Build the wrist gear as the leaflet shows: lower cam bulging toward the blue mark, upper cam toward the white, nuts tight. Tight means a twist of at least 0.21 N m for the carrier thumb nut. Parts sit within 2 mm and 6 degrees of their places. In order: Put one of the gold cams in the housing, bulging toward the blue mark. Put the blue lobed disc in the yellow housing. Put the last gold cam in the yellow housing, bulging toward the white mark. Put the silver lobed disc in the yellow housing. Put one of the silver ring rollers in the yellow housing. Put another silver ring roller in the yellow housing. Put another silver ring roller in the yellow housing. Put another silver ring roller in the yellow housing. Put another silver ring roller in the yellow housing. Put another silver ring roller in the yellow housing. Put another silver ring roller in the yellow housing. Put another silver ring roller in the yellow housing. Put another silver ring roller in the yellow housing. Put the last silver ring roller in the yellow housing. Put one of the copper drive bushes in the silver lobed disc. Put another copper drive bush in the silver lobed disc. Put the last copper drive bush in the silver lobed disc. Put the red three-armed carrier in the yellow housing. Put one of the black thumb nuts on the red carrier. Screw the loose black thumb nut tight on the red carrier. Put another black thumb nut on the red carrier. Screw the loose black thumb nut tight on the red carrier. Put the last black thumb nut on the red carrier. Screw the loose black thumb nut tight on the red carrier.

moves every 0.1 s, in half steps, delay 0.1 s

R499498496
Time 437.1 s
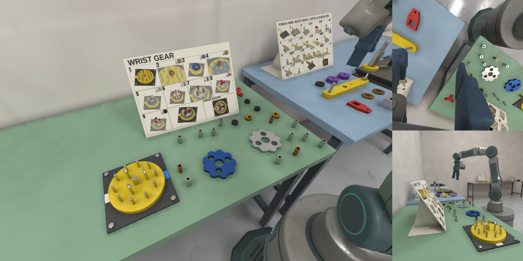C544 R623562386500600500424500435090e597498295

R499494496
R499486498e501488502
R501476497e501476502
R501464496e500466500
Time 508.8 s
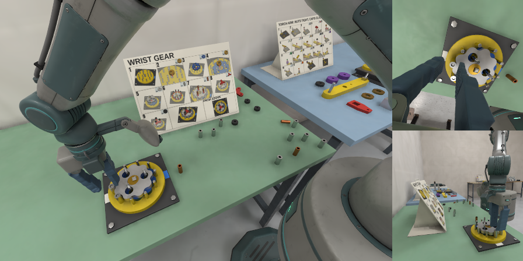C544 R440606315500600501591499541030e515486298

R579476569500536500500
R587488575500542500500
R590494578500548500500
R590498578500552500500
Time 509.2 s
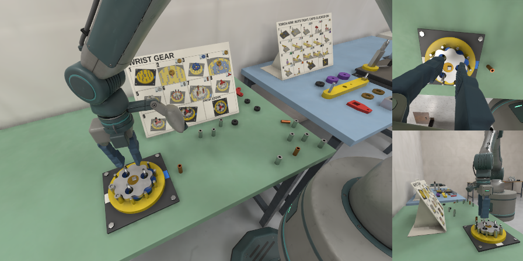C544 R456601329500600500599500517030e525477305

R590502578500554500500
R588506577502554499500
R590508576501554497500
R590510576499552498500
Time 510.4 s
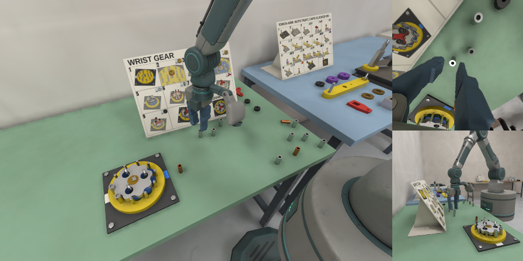C544 R503612370499600500574500432030e545473329

hold
hold
hold
hold
R499498498
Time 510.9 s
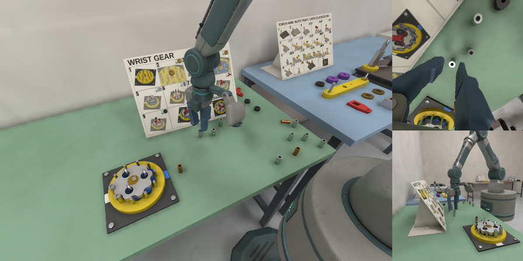C544 R503612370500600500574500432030e545473329

R497498499
R499498498
hold
hold
R502522499
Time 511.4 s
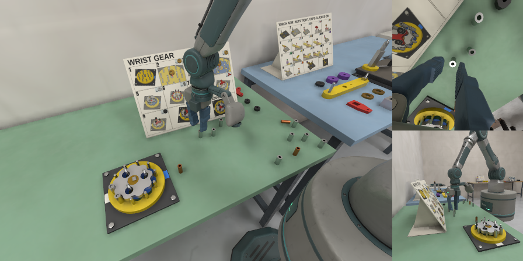C544 R503612370500600500574500432030e544473329

R502542499
R499540503
R497522503
hold
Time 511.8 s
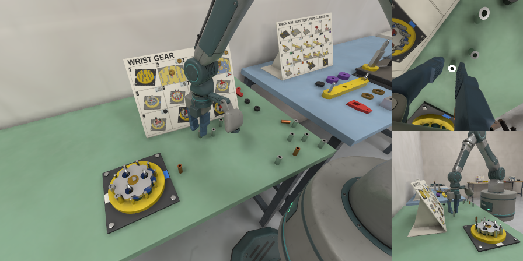C544 R502619371500600500574500432030e541477332

R500500500
hold
hold
R502496499501500502480
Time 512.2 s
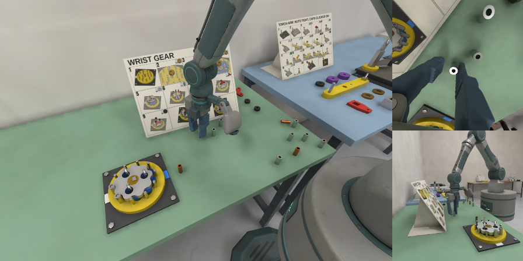C544 R502620371500600500574500432030e540478333

hold
hold
hold
hold
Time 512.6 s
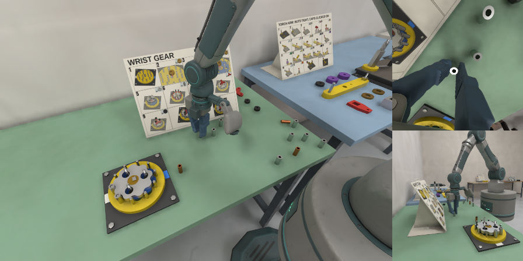C544 R502620371499600501574501432014e541478333

hold
R501496497500500500494
R499478496
R496454495500498500504
R482432485500492500500
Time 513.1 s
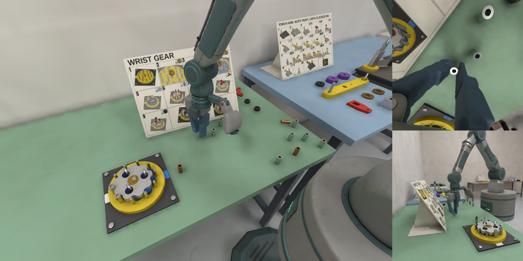C544 R502619371499600501574501432014e541477332

R466424471499488498500
R444424455499486498500
R427432442497482499500
R415446433497478499500
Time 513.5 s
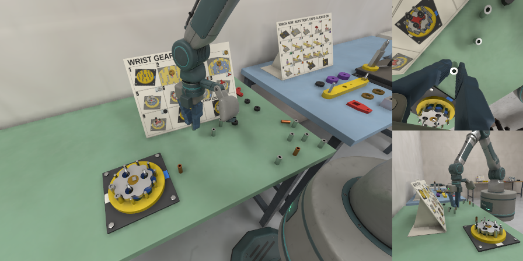C544 R494603365500600500579500438014e544470323

R410458428498476501500
R407468427498476501500
R409478424498476501500
R407488425498476501500
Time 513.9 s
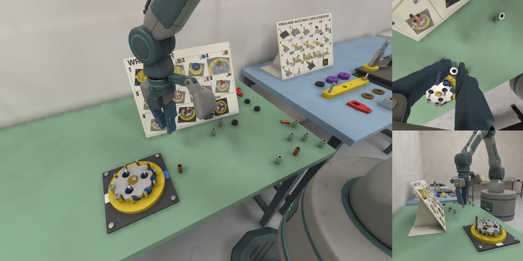C544 R474594350501600500588499453014e537470313

R405496425500476500500
R407506425500476500500
R409518426498478501500
R421530437498482501500
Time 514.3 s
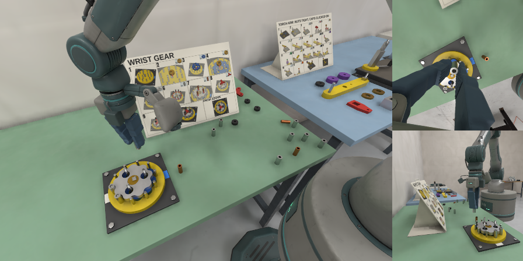C544 R453593334503600500595497470014e526477306

R435542449498488501500
R460546467499492503500
R482542483499494503500
R496524495
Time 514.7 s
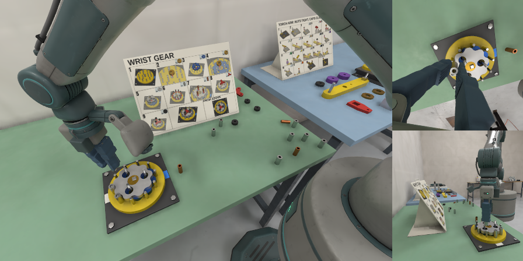C544 R438602322504600499598496480014e514488302

hold
hold
hold
hold
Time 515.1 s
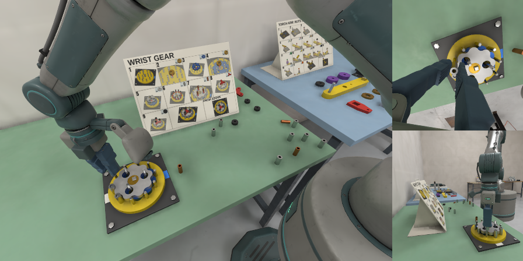C544 R437605322503600499598497481014e513490302

hold
hold
R504496501
hold
R503496501
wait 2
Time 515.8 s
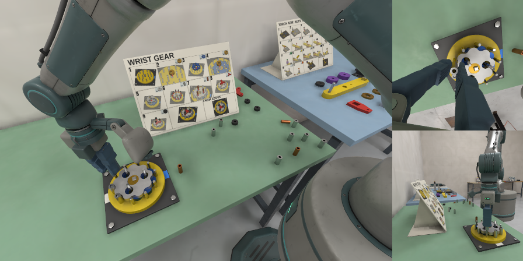C544 R437605322503600499598497481014e513490302

R503502501
R503506501
R503506501
R502504499
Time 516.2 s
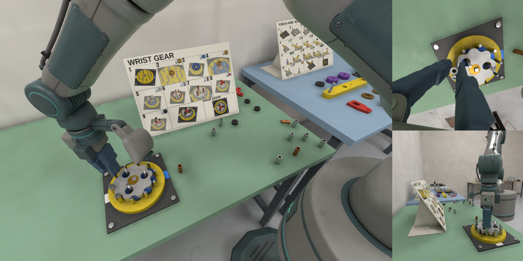C544 R437606322503600499598496481014e512490302

R502504499
R502506499
R502506499
R502508499
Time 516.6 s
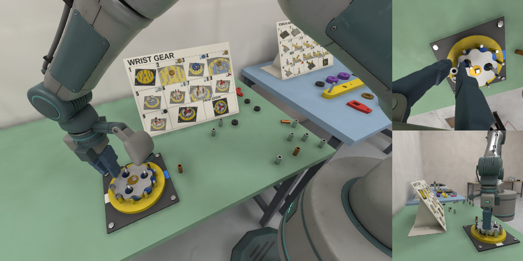C544 R437608322504600499598496481014e512491302

R502510499
R502510499
R502510499
R502510499
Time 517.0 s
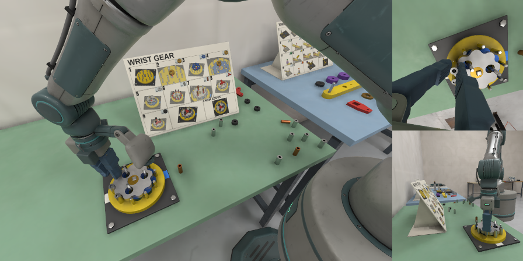C544 R437611322503600499598496481014e511493303

R502506499501498502500
R504502499
hold
R504496501
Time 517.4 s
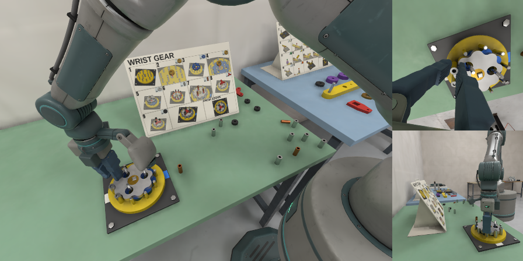C544 R437613322503600499598497482014e511493303

hold
hold
R504496499500502500516
hold
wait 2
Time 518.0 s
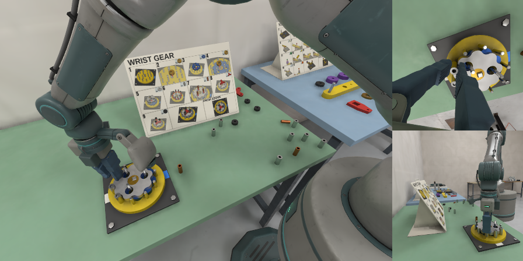C544 R437613322503600499598497481014e511493303

hold
hold
hold
hold
hold
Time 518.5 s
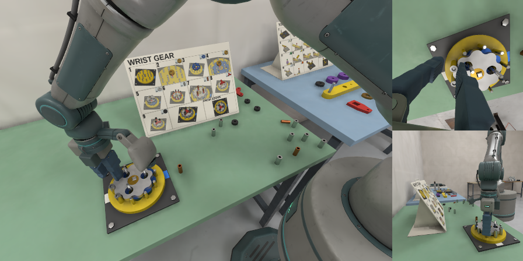C544 R437612322503600499598497481030e511493303

hold
R506492500
R506472500
R508452504
R529442518500504500500
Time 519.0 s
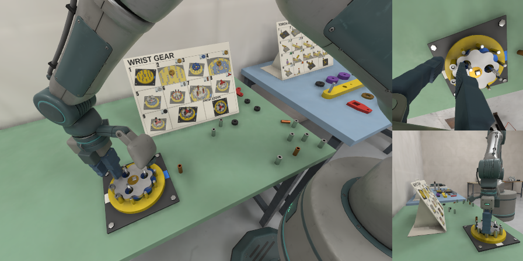C544 R438609322503600499598497481030e512492302

R560442536500508500500
R587454554500514500500
R602470564500520500500
R608484568500522500500
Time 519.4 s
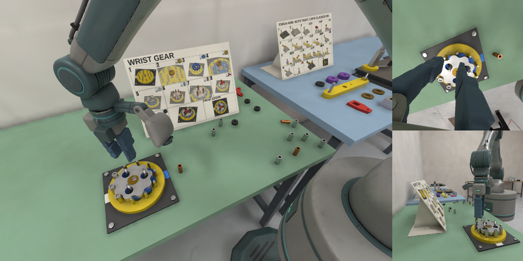C544 R452599331502600499596498474030e521480305

R609492570501524502500
R610498570503524501500
R610502570502526499500
R610506570502526499500
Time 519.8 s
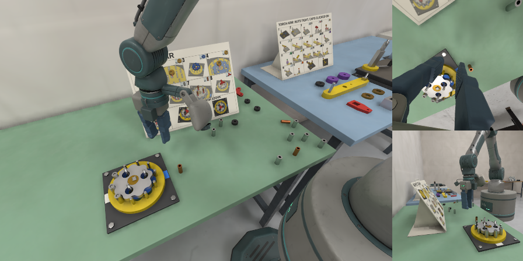C544 R476598346500600499590500457030e535470312

R611512572502524499500
R610518570502524499500
R606524569502522499500
R596530564502518499500
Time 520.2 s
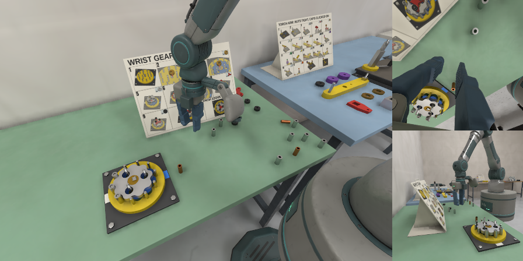C544 R499602361499600500580501441030e546466319

R584536553502514499500
R560542536501510497500
R534540521501506497500
R514524510
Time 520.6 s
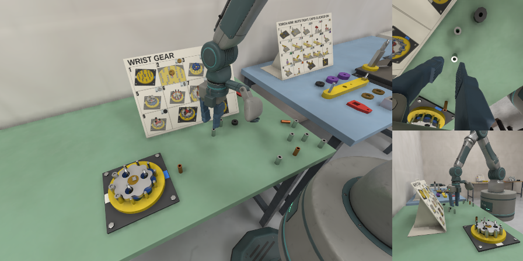C544 R515610371499600500574500433030e552468328

R505506503502502499500
hold
hold
hold
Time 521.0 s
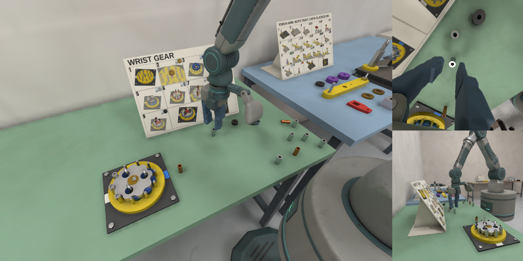C544 R516612372500600501573501432030e551470330

hold
R499498498
hold
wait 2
R499522498
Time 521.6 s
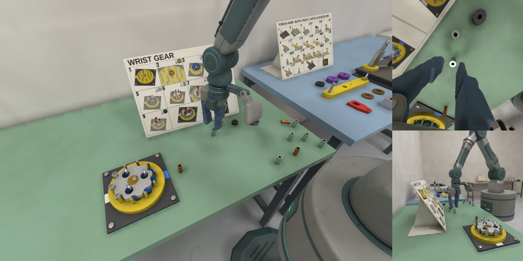C544 R515612372500600501573501432030e551470330

R500544500
R497540503
R497522503
R498508501
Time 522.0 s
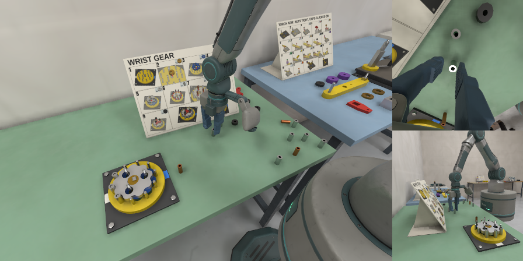C544 R515619373500600501573501432030e548474334

hold
hold
hold
R501496497500498500479
hold
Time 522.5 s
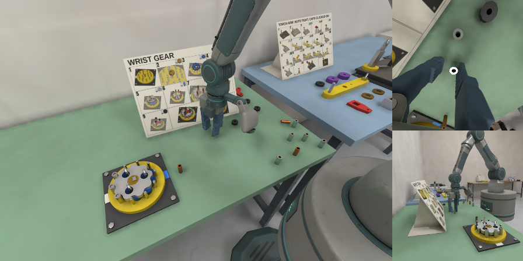C544 R514620373500600501573501432030e547475335

hold
R502498499
R497490497
R486472490500498500494
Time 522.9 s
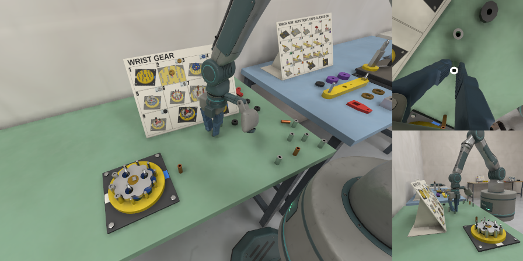C544 R514620373500600501574501433015e547475335

R465460477500494500500
R439458461500488500500
R416464449500480500500
R401466441498474501500
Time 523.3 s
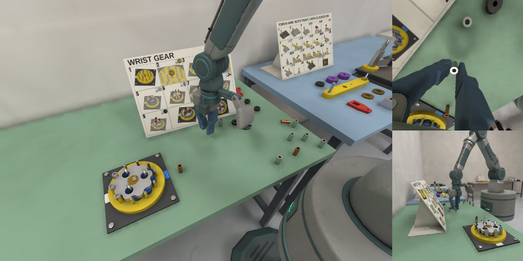C544 R507614368500600501577501436014e546472329

R396470437498472501500
R395472435498470501500
R393476434498468501500
R393478434498468501500
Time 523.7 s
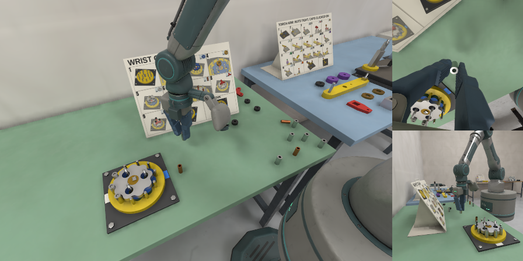C544 R484607355501600500589499454014e537473319

R393482435498470501500
R393482435498470501500
R396488439498474501500
R406492442501478502500
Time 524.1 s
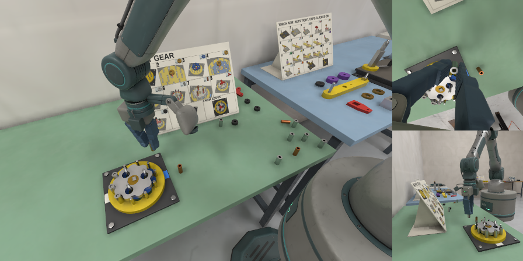C544 R460603341502600500597498476014e526478311

R427502454501484502500
R452514469499492503500
R474518485499496503500
hold
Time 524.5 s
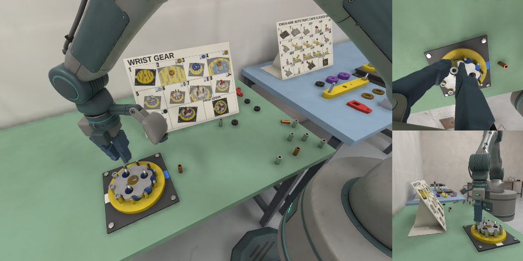C544 R443604331503600500599497488014e516487306

hold
hold
hold
hold
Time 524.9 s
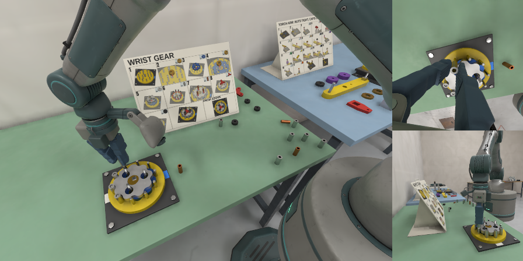C544 R442605330502600500599498489014e516488306

R504498501
hold
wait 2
R504498499
R504502499
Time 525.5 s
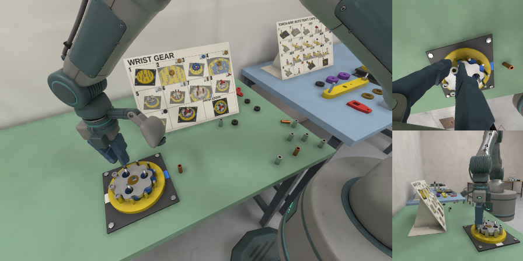C544 R442606330502600500599498489014e516488306

R502504499
R502506499
R503504501
R503504501
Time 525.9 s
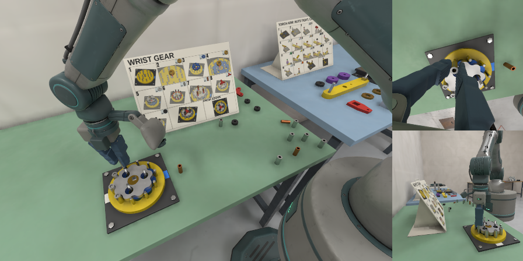C544 R442607330502600500599498489014e515488306

R502506499
R502508499
R502510499
R503510501
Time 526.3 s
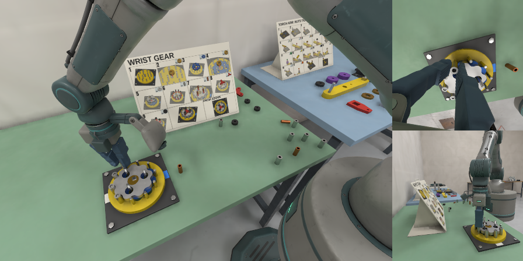C544 R442609330502600500599498489014e514489306

R503512501
R503510501
R504506501
hold
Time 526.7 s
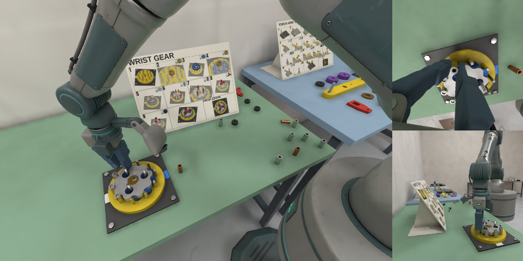C544 R442612330502600500599498489014e513491307

hold
hold
R504496499500500500515
hold
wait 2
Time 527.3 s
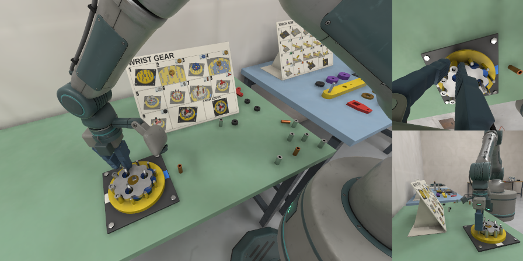C544 R442612330502600500599498489026e513491307

hold
R504496499
R504488501
R504472501
R504456499
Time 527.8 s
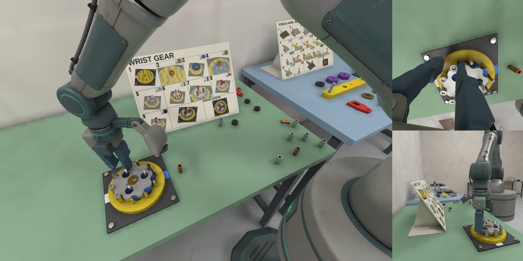C544 R442612330502600500599498489030e514490307

R502442499
R521446514501514502500
R560462542501538502500
R588480564500560500500
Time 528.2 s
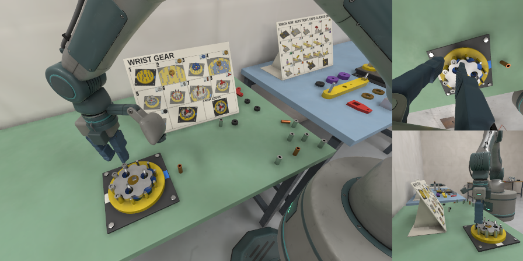C544 R444602331502600500599499485030e518484306

R598494571500576500500
R595502566500584500500
R589504562500586500500
R584506559500586500500
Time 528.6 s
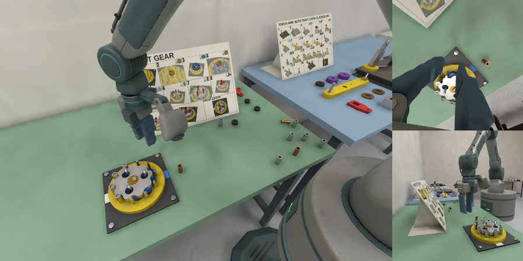C544 R464600346500600499577499436030e529476313

R582508558500586500500
R579508557500586500500
R578508555502588499500
R579508557502588499500
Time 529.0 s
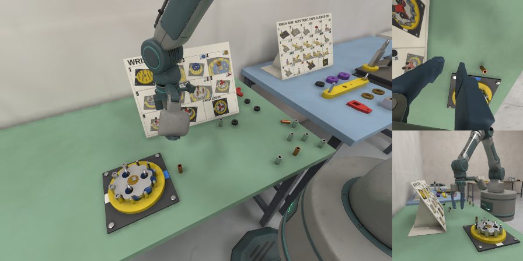C544 R481602358499600499521499402030e538472320

R582510558502586499500
R585512561502586499500
R587516562501586497500
R587518562501578497500
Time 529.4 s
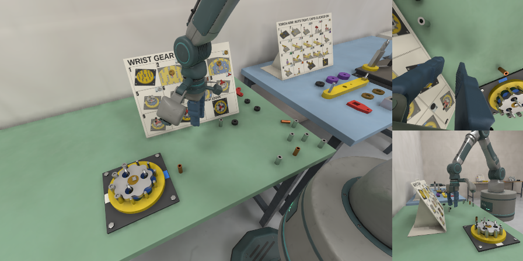C544 R499605371499600500456499410030e546471327

R583520557502566499500
R570520547502550499500
R549520535502534499500
R528516521502518499500
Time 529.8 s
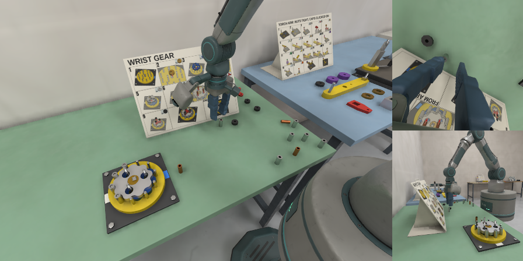C544 R516610383499600500417499444030e553472335

hold
R504500499
hold
R501498497500500500500
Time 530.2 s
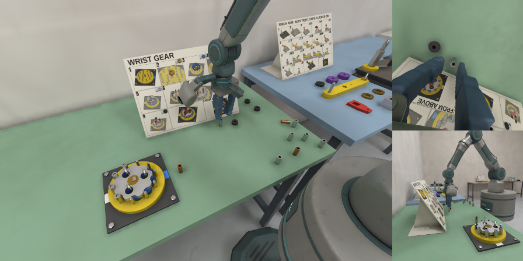C544 R520612386499600500413500451030e554473338

hold
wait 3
R499498496
hold
hold
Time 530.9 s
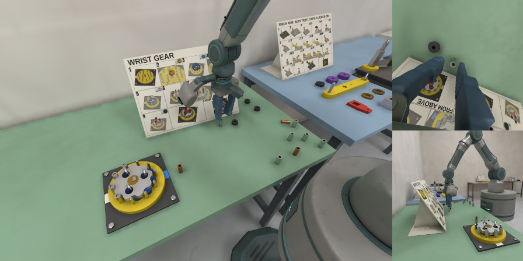C544 R520612386499600500413500451029e554473338

hold
R500520500
R500542500
R503540501
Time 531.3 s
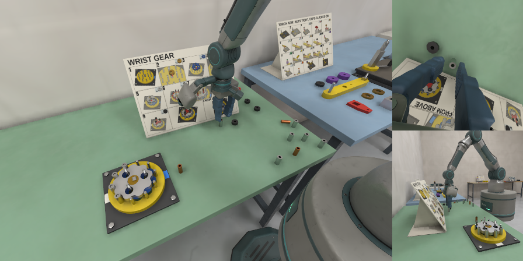C544 R520616386499600500413500451030e553474338

R505522503
R506506500
hold
hold
